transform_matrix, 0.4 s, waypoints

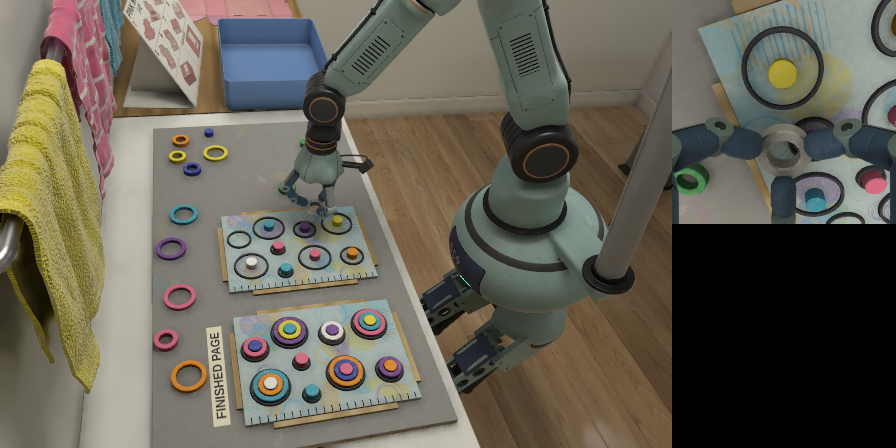R 347 -114 63, 0 -1 -100, 78 63 0, 31, tips 0 -24 132, 20 12 132, -21 11 132. Base. Camera 638 716 839, -28 -68 -68, -95 30 9
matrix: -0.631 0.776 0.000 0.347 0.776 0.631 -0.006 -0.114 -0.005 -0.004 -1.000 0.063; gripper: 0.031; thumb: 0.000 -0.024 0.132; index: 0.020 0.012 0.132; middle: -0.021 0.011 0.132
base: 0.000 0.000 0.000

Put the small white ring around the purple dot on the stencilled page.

matrix: -0.629 0.777 0.010 0.372 0.777 0.629 0.006 -0.095 -0.002 0.012 -1.000 0.051; gripper: 0.017; thumb: 0.000 -0.022 0.132; index: 0.017 0.010 0.130; middle: -0.016 0.009 0.130
